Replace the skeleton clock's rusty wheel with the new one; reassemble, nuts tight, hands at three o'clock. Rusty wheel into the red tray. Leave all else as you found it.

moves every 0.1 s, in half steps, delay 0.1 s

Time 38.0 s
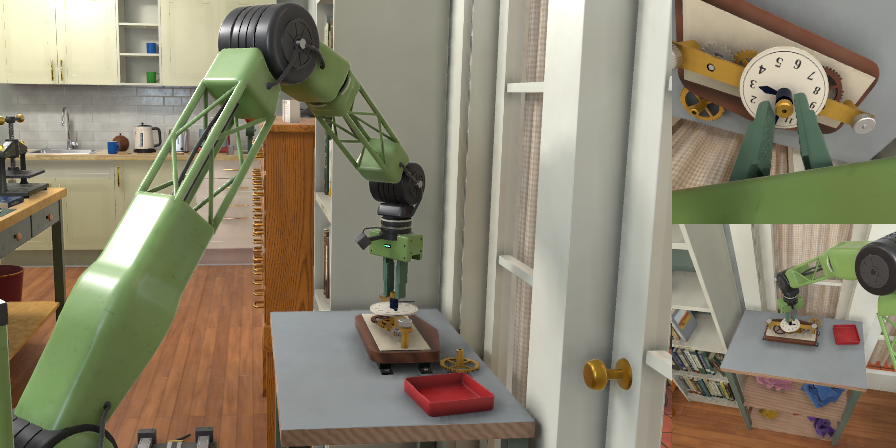C510 R533609640500600500439500579023e474483562

R500500500500578500500
R500500500500578500500
R500500500500578500500
R500500500500580500500
R500500500500580500500
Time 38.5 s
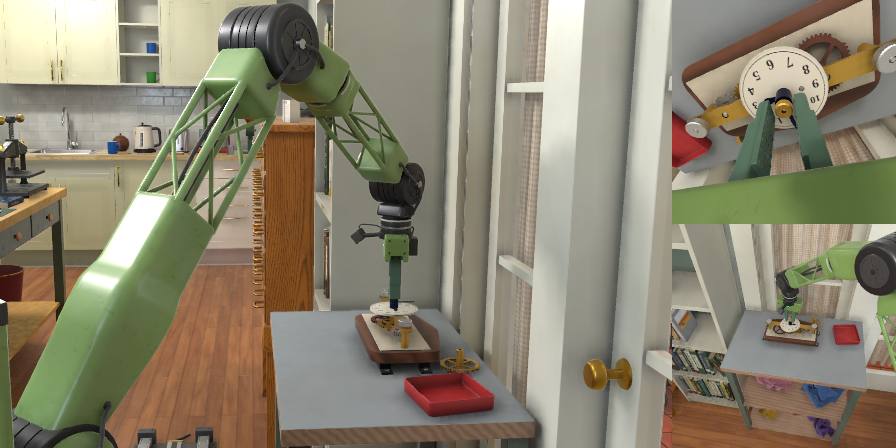C510 R533609640500600500510500599023e474483562

R500500500500578500500
R500500500500578500500
R500500500500580500500
R500500500500580500500
R500500500500578500500
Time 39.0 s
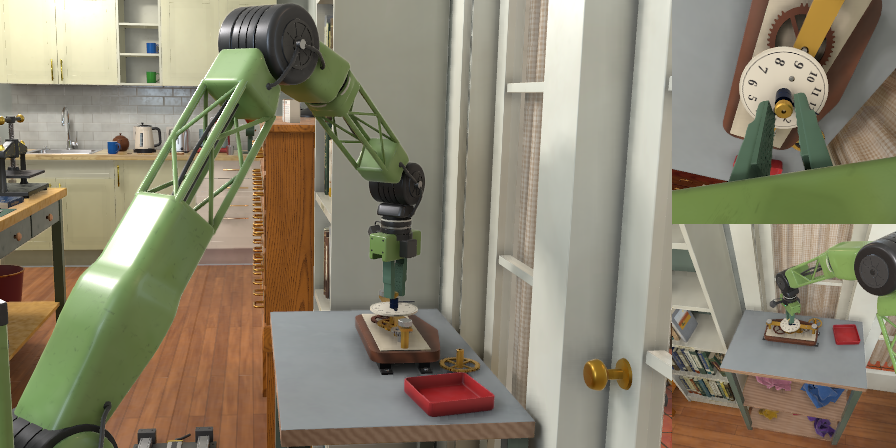C510 R533609640500600500576500565023e474483562

R500500500500578500500
R500500500500580500500
R500500500500580500500
R500500500500578500500
R500500500500578500500
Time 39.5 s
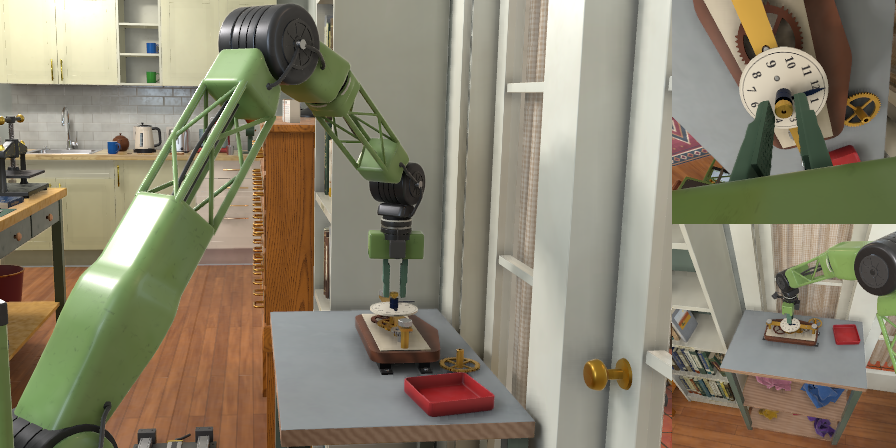C510 R533609640500600500600500494023e474483562

R500500500500558500483
R500500500500498500500
R500500500500444500500
R500498500500422500500
R500498500500420500500
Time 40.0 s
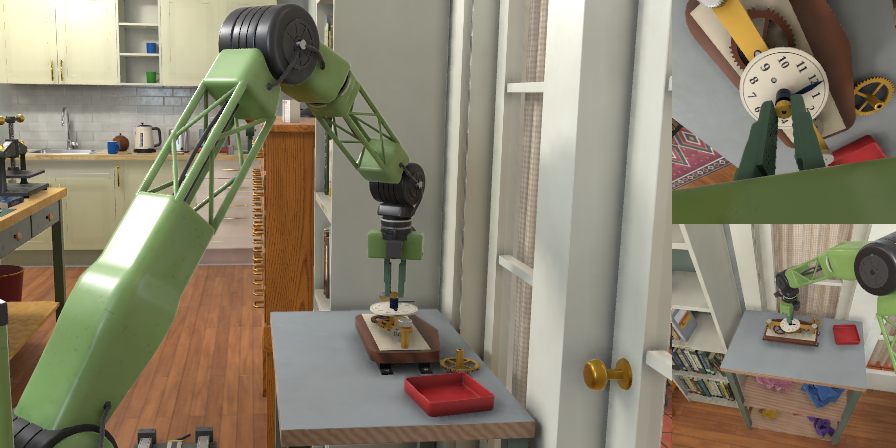C510 R533609640500600500600500490016e474483562

R500498500500420500500
R500498500500420500500
R500496500500420500500
R500494500500420500500
R500494500500420500500
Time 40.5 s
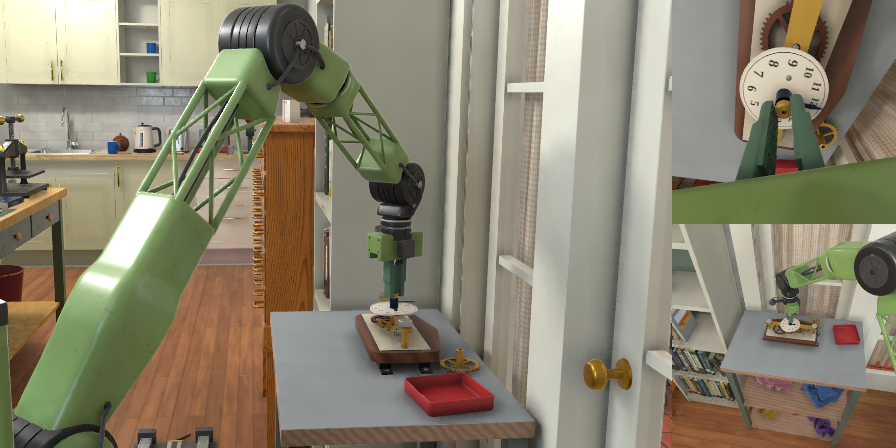C510 R533609640500600500578500563015e474483562

R500492500500420500500
R500496500500420500500
R500498500500420500500
R500498500500430500500
R500500500500462500500
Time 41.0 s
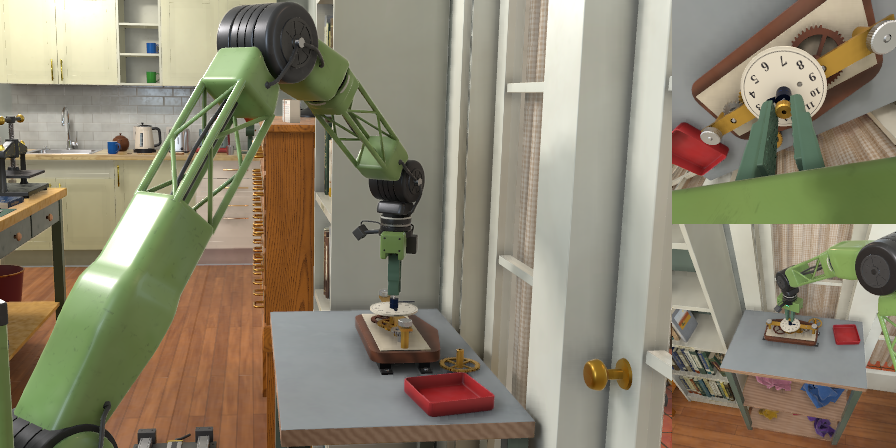C510 R533608640500600500513500599015e474483562

R500500500500488500500
hold
hold
R498486499500486500500
R491472498500472500500
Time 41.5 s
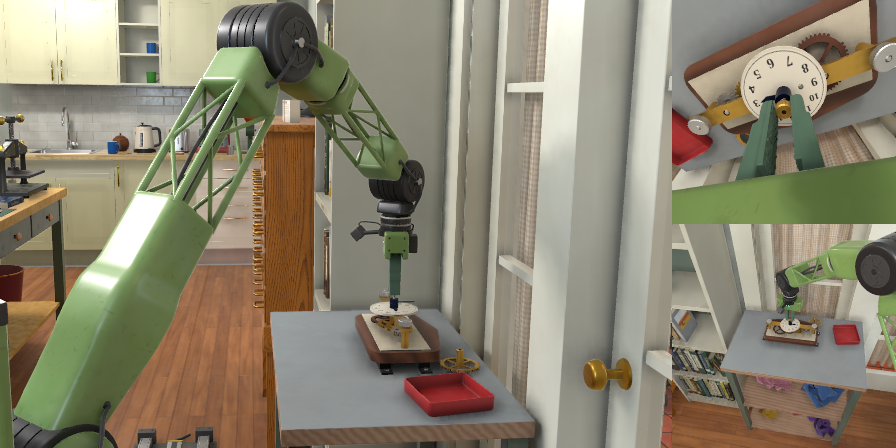C510 R533608640500600500501500600015e474483562

R468474493500468500500
R445490490500468500500
R429512488500466500500
R423534486499466502500
R427550487499468502500
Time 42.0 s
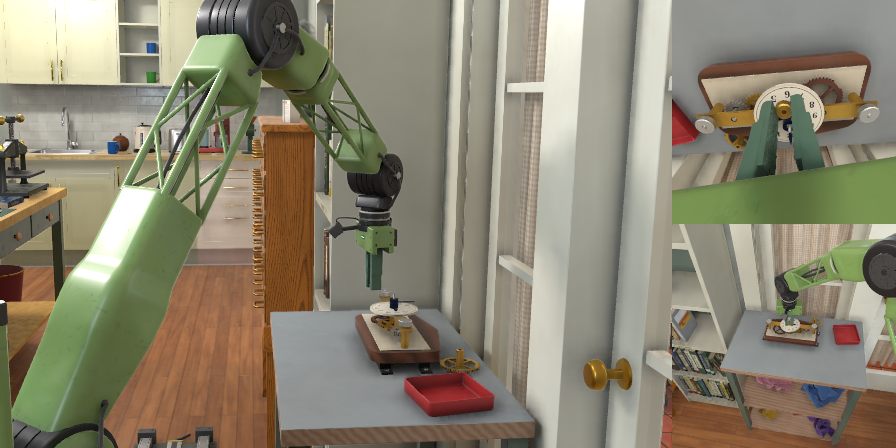C510 R520606637501600500469500595015e467478558

R434558487500468500500
R443568489500466500500
R452574491500466500500
R465578493499466502500
R475576496499468502500
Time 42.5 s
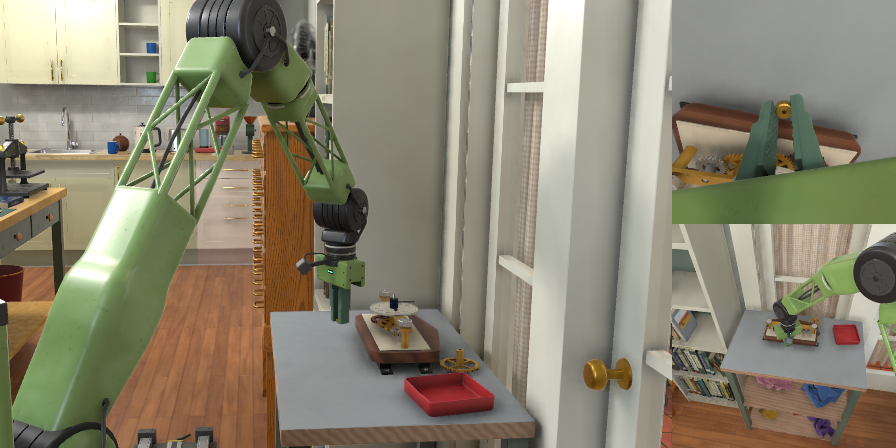C510 R503624634500600500441500580015e461478563

R488560499500468500500
R496540499502466501500
R498524499502466501500
R500516500500470500500
R500506500500482500500
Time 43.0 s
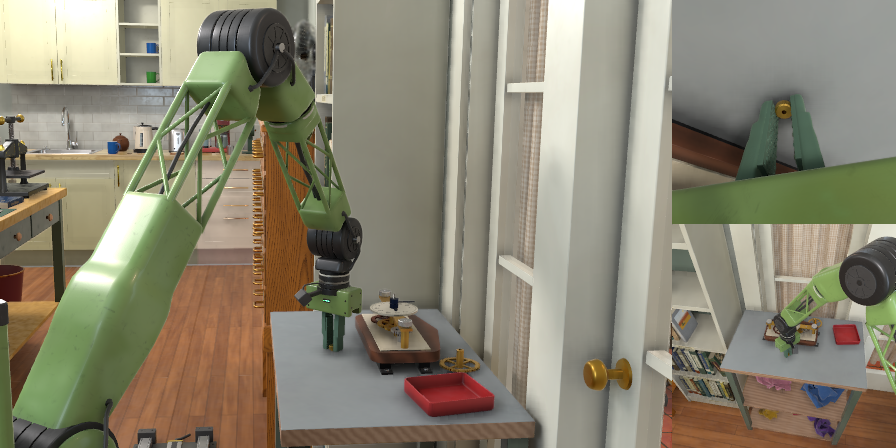C510 R501637634500600500418500558015e464484570

hold
hold
hold
R500500500500500500510
hold
hold
